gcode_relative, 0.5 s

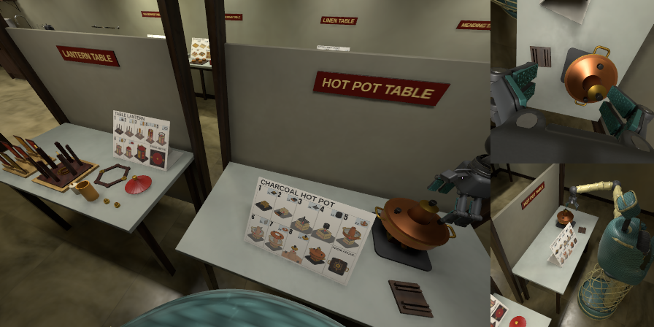R 630 -453 332, 0 0 -100, 100 -6 0, 112. Base. Camera 130 23 813, 71 22 -67, 29 -96 0

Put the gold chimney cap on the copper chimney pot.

G91 G1 X-2.0 Y0.9 Z0.2
